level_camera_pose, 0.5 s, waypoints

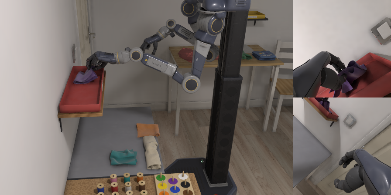R 8 619 1855, -25 97 -9, -91 -26 -34, 40, tips 15 19 124, 24 74 125, 6 74 125, -10 41 66, -21 39 60. L -271 550 1431, -67 74 -1, 74 67 2, 2, tips 16 -42 121, 23 -59 124, 6 -58 124, -10 -43 56, -22 -42 51. Base. Camera 942, 0 44 90, 100 0 0
R502655714475597491409474466040t500500500i500500500m500500500r500500500l500500500 L432637608433574499574567502002t500500500i500500500m500500500r500500500l500500500 B500500500

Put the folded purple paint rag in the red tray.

Rm500501500r500500499 L434640608445583500583555500000t501492497i499505498m500505498r500500501
